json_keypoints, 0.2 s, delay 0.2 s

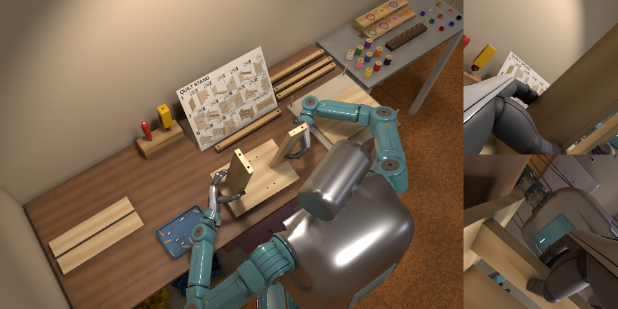R 413 -112 1004, 2 100 0, -97 2 -22, 12, tips 16 33 124, 21 60 125, 4 60 125. L 416 122 1007, -2 -100 -1, -97 2 -22, 84, tips 15 1 125, 20 -97 126, 4 -98 125. Base. Camera -171 504 2397, 43 -27 -86, -56 -83 -2
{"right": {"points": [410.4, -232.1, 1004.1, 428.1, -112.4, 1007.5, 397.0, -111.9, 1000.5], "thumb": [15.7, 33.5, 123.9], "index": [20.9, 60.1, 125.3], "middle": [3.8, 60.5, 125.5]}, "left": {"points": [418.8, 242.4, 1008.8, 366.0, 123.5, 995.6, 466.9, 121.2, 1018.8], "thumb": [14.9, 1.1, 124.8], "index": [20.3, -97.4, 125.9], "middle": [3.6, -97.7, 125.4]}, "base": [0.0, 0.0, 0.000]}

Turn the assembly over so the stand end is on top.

{"right": {"points": [411.3, -232.0, 1020.6, 422.0, -112.2, 1026.2, 404.7, -111.8, 1016.1], "thumb": [18.4, 66.6, 107.8], "index": [19.8, 37.1, 114.5], "middle": [4.8, 48.0, 119.5]}, "left": {"points": [417.5, 242.7, 1024.9, 377.5, 123.6, 1000.7, 454.0, 121.9, 1046.3], "thumb": [19.8, -46.6, 118.7], "index": [20.3, -66.4, 126.3], "middle": [4.5, -81.6, 124.6]}}
